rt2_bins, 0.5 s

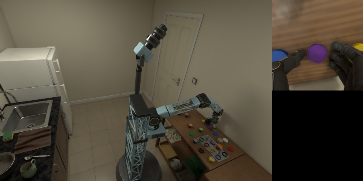R 912 31 23, 0 1 -100, 17 98 1, 68, tips 0 -46 175, 30 45 178, 0 45 178, -30 44 178. Base. Camera -406 -870 1261, 25 81 -53, 96 -25 7

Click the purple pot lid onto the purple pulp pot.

0 127 128 127 128 128 128 161 128 135 128 128 122 128 128 122 128 128 122 128 128 128 128
